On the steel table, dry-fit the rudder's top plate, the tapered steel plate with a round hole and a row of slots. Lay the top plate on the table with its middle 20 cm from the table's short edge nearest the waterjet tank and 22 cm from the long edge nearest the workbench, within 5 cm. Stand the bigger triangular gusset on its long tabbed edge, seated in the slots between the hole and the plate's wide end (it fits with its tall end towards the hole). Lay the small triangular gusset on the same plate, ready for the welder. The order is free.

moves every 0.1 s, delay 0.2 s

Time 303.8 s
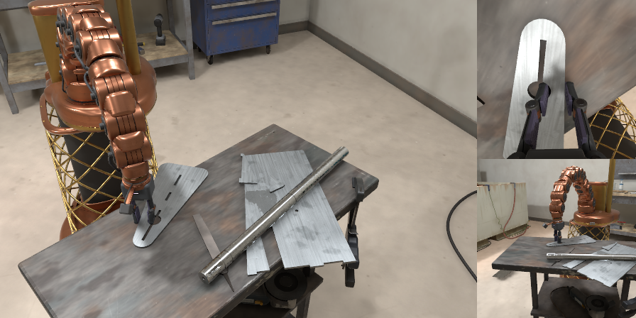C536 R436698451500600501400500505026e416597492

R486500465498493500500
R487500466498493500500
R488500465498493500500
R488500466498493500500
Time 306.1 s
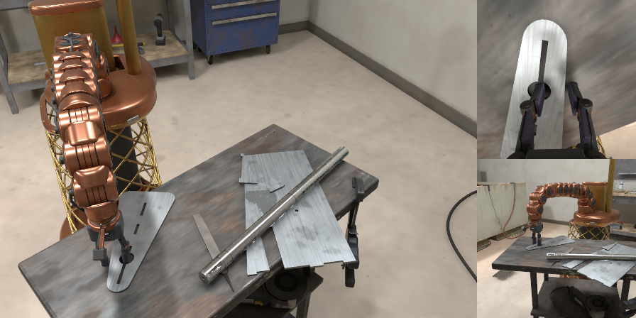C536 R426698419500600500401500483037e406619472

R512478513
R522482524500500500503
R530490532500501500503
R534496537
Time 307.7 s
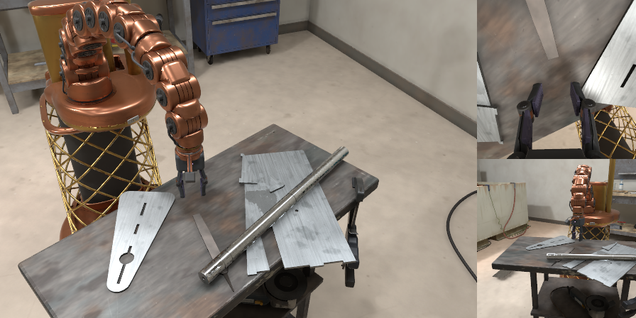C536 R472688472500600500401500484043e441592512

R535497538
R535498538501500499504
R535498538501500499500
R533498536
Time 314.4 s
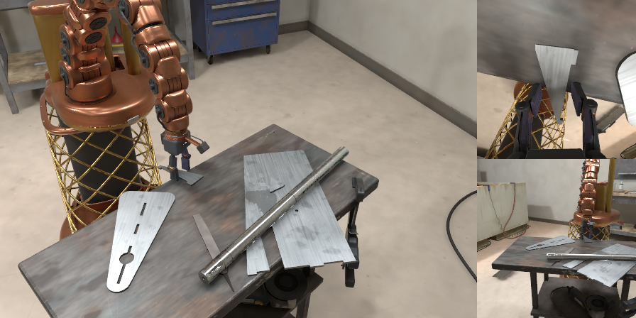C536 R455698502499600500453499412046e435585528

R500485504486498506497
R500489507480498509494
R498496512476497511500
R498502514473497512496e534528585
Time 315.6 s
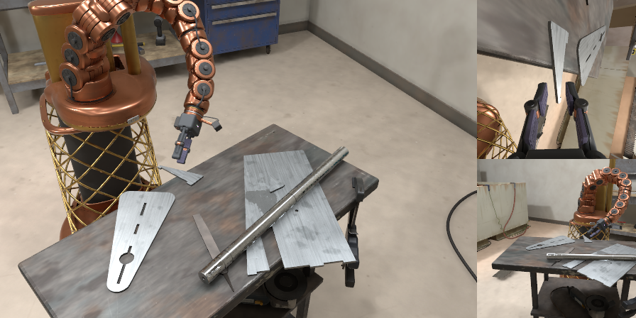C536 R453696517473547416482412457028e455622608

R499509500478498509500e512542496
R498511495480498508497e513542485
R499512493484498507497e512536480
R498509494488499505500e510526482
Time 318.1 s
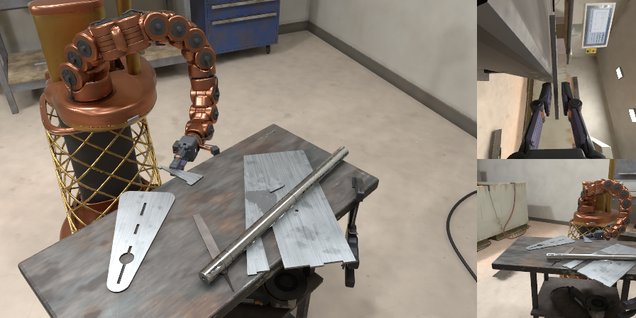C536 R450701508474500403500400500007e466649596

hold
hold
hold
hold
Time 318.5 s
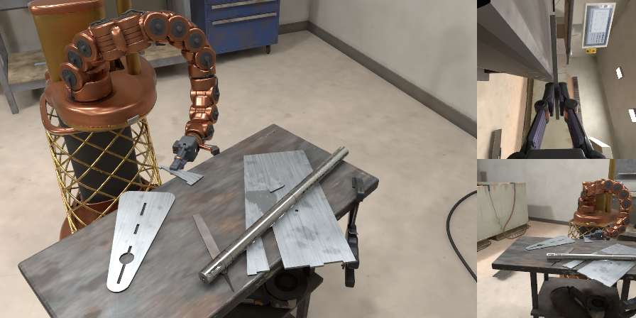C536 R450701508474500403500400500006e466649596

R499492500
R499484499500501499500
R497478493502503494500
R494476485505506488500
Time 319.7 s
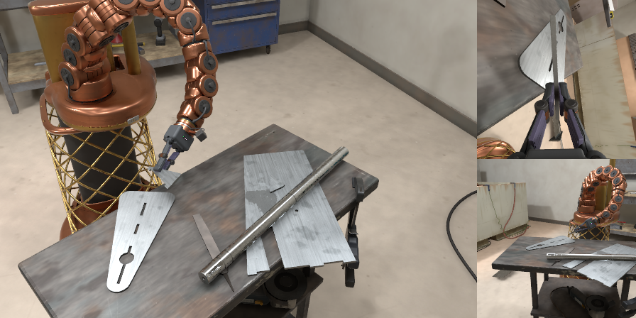C536 R444685487459544420445418483006e461611573

R489495466510512476500
R490498465510512475500
R490501464510511475500e452472436
R491503464510511475500
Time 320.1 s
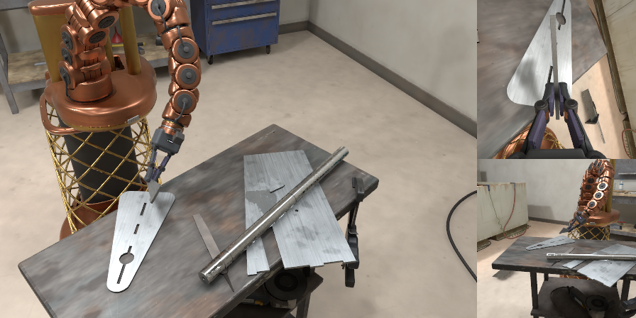C536 R440683473466569436417446486006e450592549

R490504464510512476500
R489505465510511477500e447494446
R491508468508510480500
R493511474506508484500
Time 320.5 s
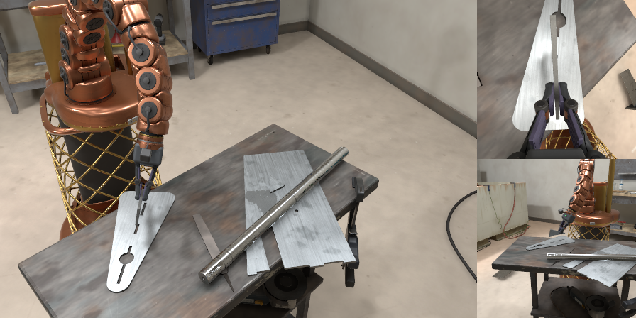C536 R436684457484588454402480496006e428583522

R496514486503505490500
R498513494
R500509500
hold
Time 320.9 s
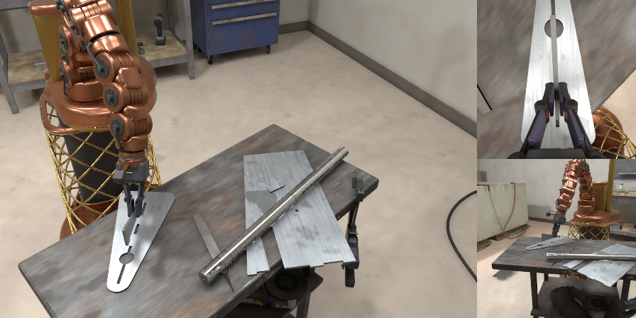C536 R433689448498593463400500505006e412585506

hold
hold
hold
R500501500500500498500
R500504500499500495500
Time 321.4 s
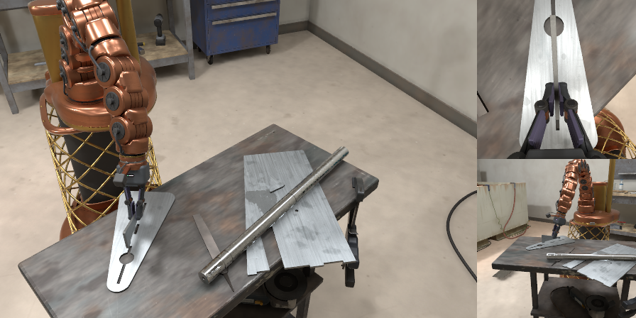C536 R433690448498593462400500505006e413586505

R500505500499500493500
R500505501499500493500
R499505502499500494500
R499505501499500496500
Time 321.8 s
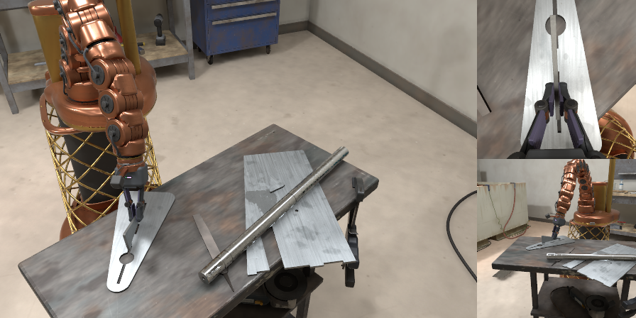C536 R434692448506592462400508505006e409587504

R499503499500500498500
R499502498
R499501498
R498501499
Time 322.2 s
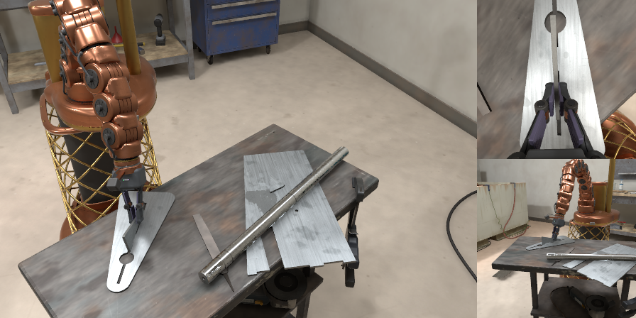C536 R433694448509592462401512505006e407588504

R498501499500500501500
R498502500500500503500
R500501500500500505500
R501502500500500507500
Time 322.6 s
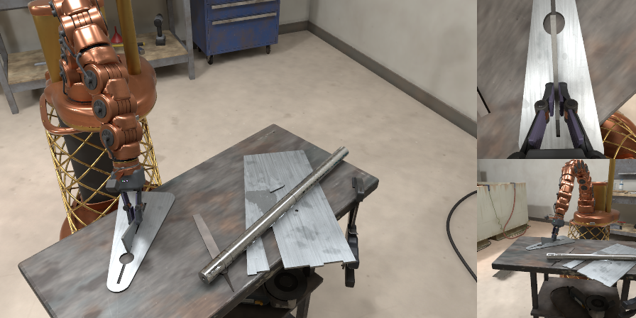C536 R433694448508592462401511505006e408589503

R502502500500500508500
R502501501500500506500
R501500501
hold
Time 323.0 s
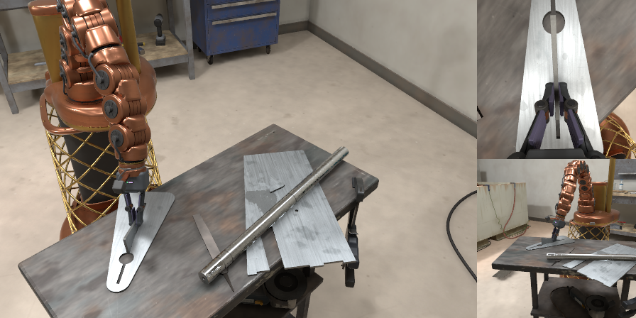C536 R433695448499593462400501505006e414590504

hold
R500500500500500500514
hold
hold
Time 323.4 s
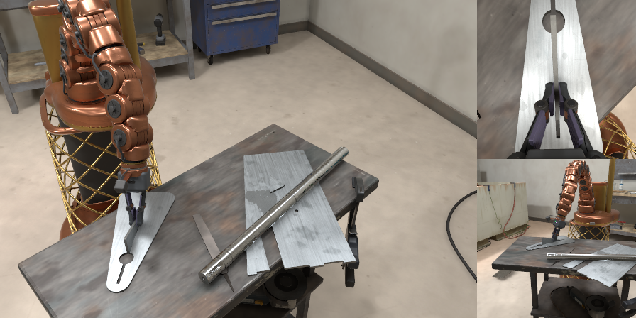C536 R433695448498592462400500505006e415590504

hold
hold
hold
R500497500
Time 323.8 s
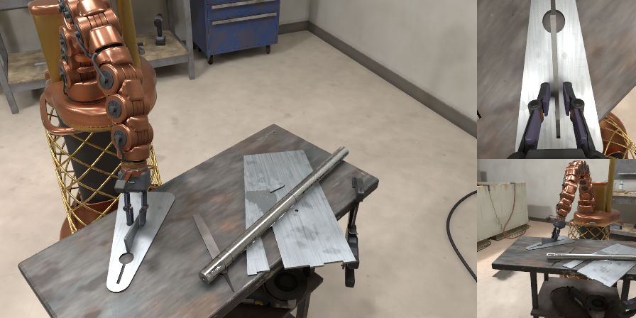C536 R433695448498592462400500505020e415590504

R500491502
R501483506500500500506
R503475509
R511473512
R526482515501500500500
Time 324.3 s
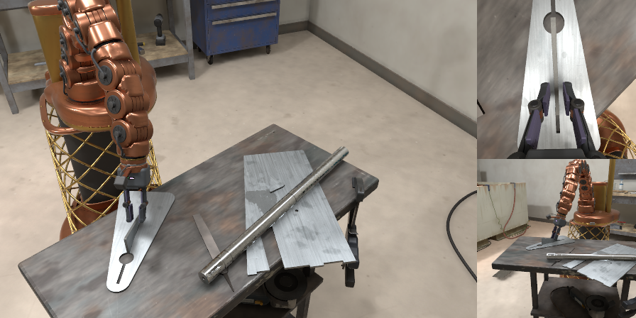C536 R434690450498592462400500505022e414585507

R539493518502500501500
R546497519502501501500
R548497519502501500500
R548498520
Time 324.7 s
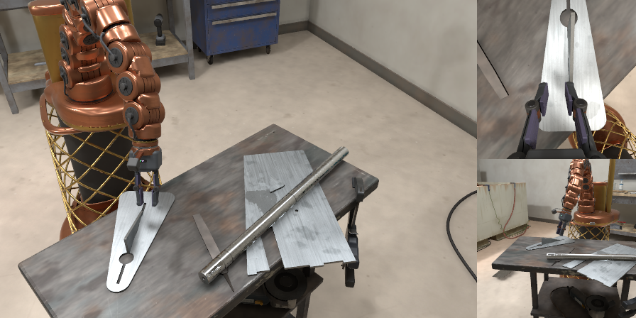C536 R446683457498593463400500505026e424582514

R548498519502501499503
R548498519
R548500519502500499505
R549501519
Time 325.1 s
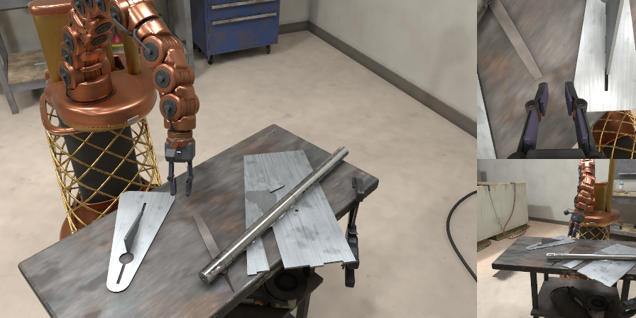C536 R467682465497594466400500507029e438584521

R547502519501501500505
R548501519501501500500
R547504520502501500508
R548504519502500499500
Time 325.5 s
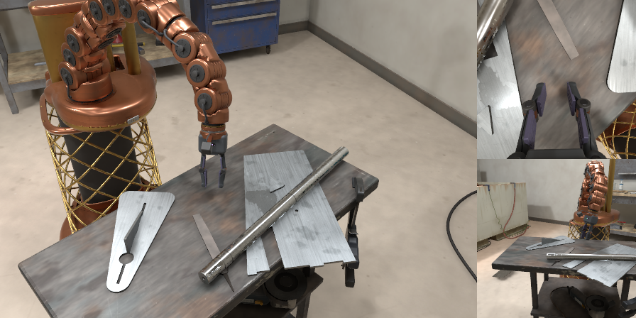C536 R487683474497595468400499508037e453590527

R548505519501500499510
R547506519501500499500
R545505518501501499510
R538505515e527528512
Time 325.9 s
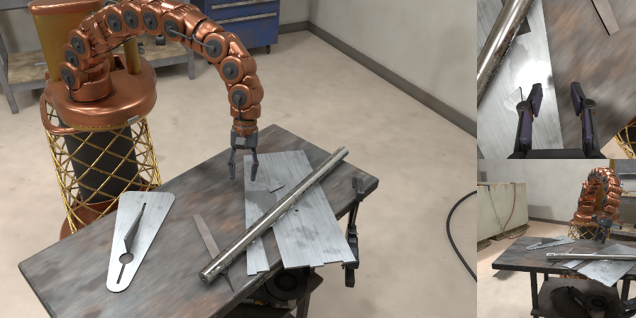C536 R508684483497595470400500509050e467600533

R533504513501500499506
R527502510501500499500
R520503507
R512502505
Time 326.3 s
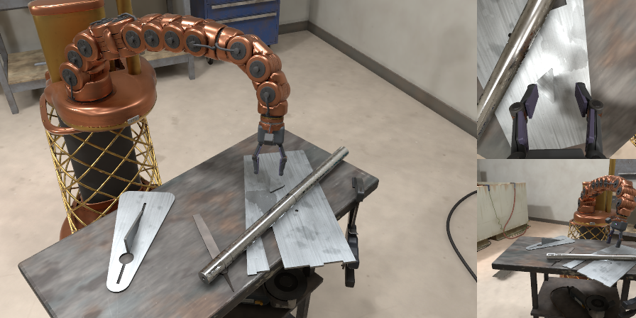C536 R524686490497596472400500510060e477612537

R504502502
hold
hold
hold
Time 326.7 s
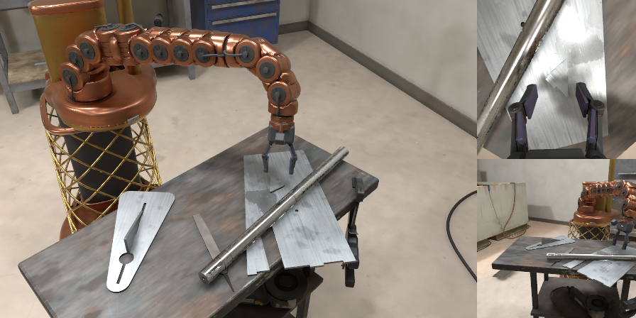C536 R528687492497596472400500510060e479616538

R500499499
R500502498
R499508494
R498515491
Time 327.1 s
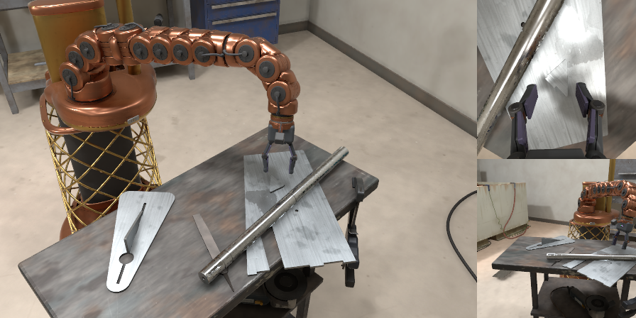C536 R528687491497596472400500510060e479617537

R498519491
R498520493
R499514496
R500507499
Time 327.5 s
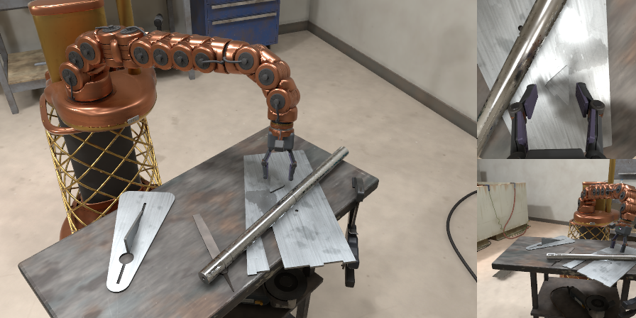C536 R528693488497596472400500510059e480623535

R500502500
hold
hold
R500500500500500500472
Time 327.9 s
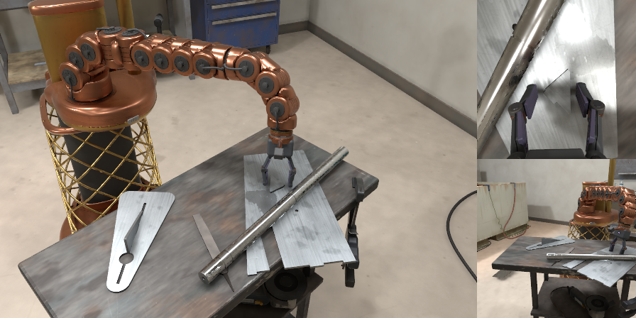C536 R528696488497596472400500510060e480624535

hold
hold
hold
hold
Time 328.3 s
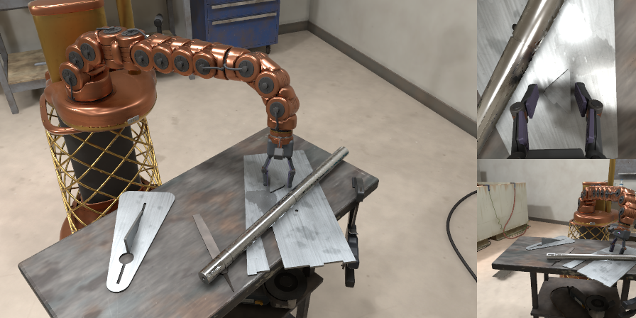C536 R528696488497596472400500510049e480624535

hold
hold
hold
R500498500
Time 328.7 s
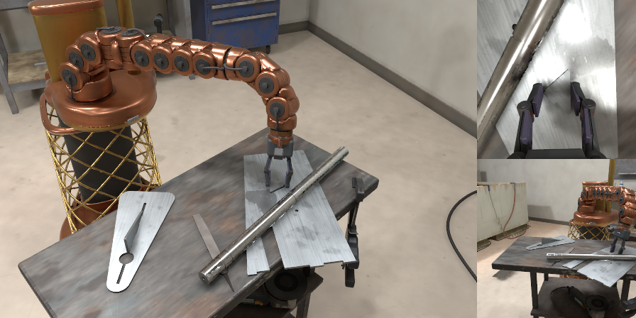C536 R528696488497596472400500510043e480624535

R500492500
R499486500
R499484500
R500487500
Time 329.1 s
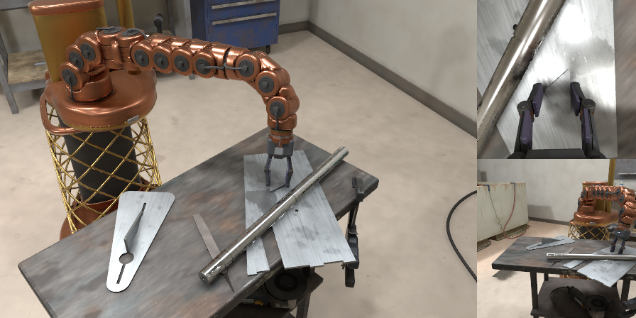C536 R528694488497596472400500510042e479622535

R500493500
hold
hold
R492498498
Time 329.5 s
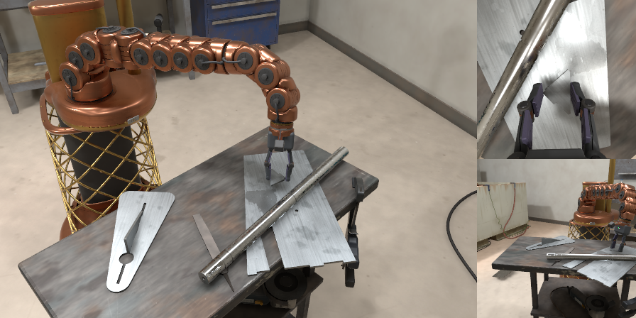C536 R528690488497596472400500510042e479621535

R483497496500499500500
R475496496
R471495496501499500500
R468494495501498500500
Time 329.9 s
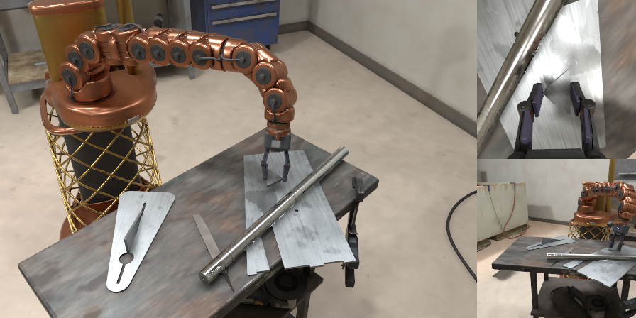C536 R523689486497596472400500509042e475612534

R463494494500498500500
R457494493500498500500
R451494492501498501500
R449494491501498501500
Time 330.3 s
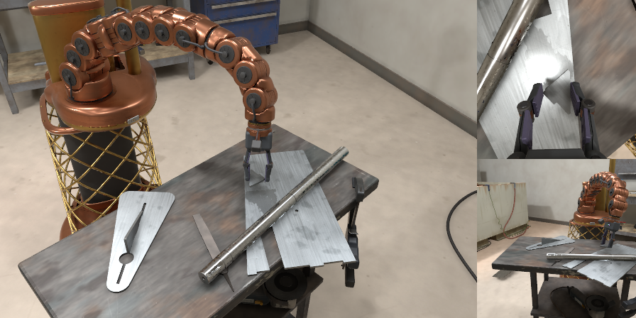C536 R508688484499596472400500506042e464598531

R448494490500497501500
R446497491500497501500
R447497490
R448499490501498500500e459486485
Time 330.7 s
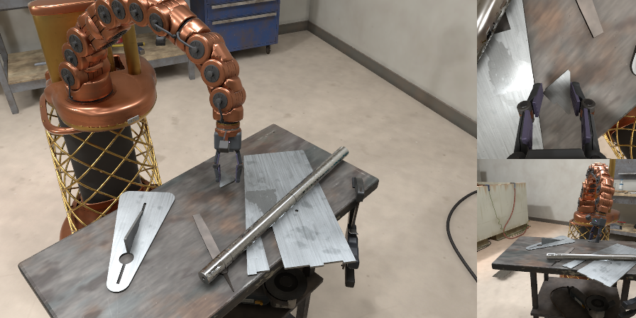C536 R487685479500596472400501502042e448587527

R447501490501497501500e459489485
R447503491500497501500e461491487
R448502490500498501500
R447505491500498501500
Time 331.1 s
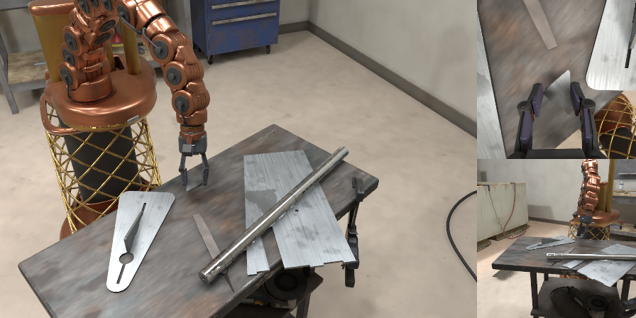C536 R464686475501596472400500498042e430582521

R448506490500498500500
R448505491500497500500
R455507491
R464512494501499501500
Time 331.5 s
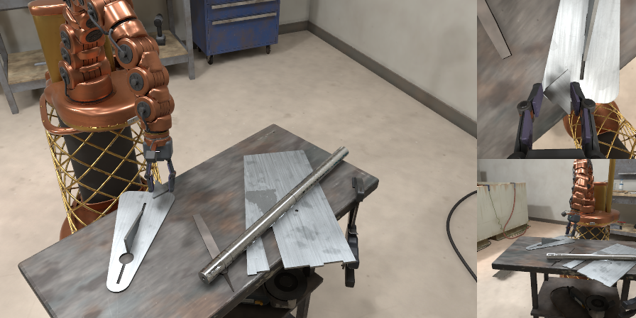C536 R444688471502596472400500495042e418580517

R480514496
R492515498
R498513500
R500508501
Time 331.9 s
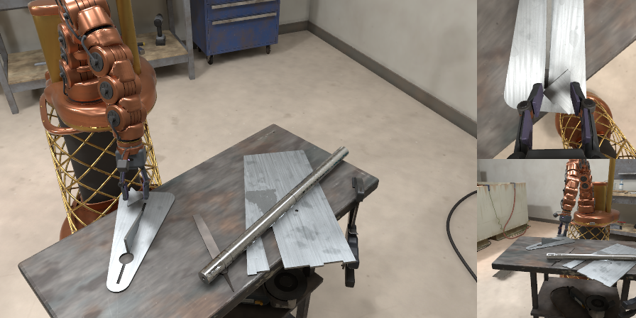C536 R429693468502596473400500493042e408583511

R500503501
hold
hold
R501500499500499500514
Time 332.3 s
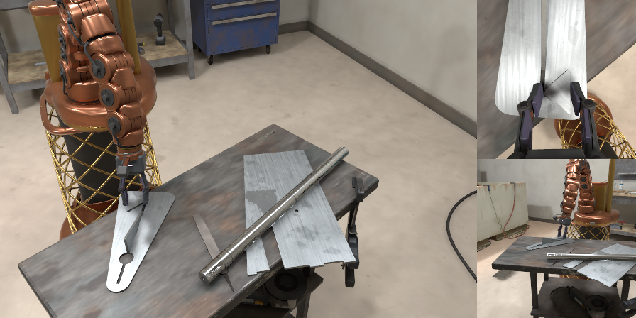C536 R428696468502596472400500493042e409584511

hold
R500500500
hold
R500499500
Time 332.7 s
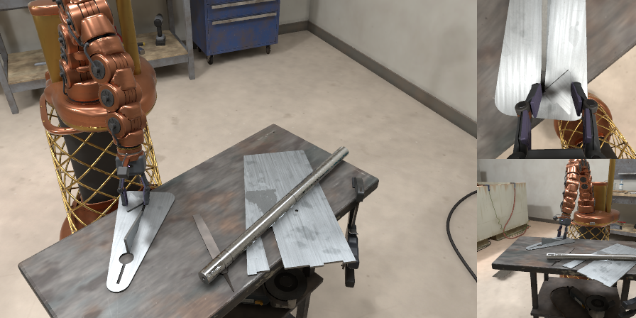C536 R429696468502596473400500492054e409584511

R500494501
R500487502500501500510
R505487514506503500500
R511493531513506500517
